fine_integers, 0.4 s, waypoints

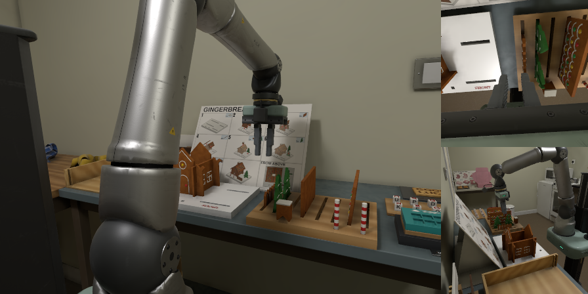R 490 -21 151, -12 1 -99, 0 -100 -1, 20. Base. Camera -213 -270 299, 87 47 -18, 47 -88 -4
49015,-2144,15074,-31269,-24,1920,1992,0,0,0

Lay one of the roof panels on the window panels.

48528,-14295,12787,-31206,117,3281,1992,0,0,0
